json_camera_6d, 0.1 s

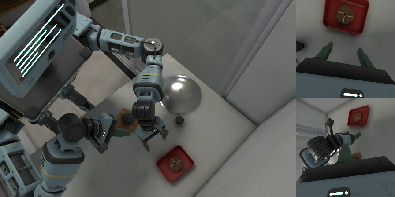R -80 127 779, 73 19 66, -38 91 16, 0. L 34 193 929, 24 71 67, -81 53 -27, 78. Base. Camera 976, -1 -46 -89
{"right": {"position": [-0.080, 0.127, 0.779], "rotation": [0.574, 0.366, -0.733, -0.380, 0.912, 0.158], "gripper": 0.000}, "left": {"position": [0.034, 0.193, 0.929], "rotation": [0.538, 0.474, -0.697, -0.808, 0.526, -0.266], "gripper": 0.078}, "base": [0.000, 0.000, 0.000]}

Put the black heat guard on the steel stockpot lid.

{"right": {"position": [-0.080, 0.127, 0.779], "rotation": [0.573, 0.366, -0.733, -0.380, 0.911, 0.157], "gripper": 0.000}, "left": {"position": [-0.008, 0.159, 0.948], "rotation": [0.530, 0.495, -0.688, -0.818, 0.512, -0.262], "gripper": 0.078}, "base": [0.000, 0.000, 0.000]}
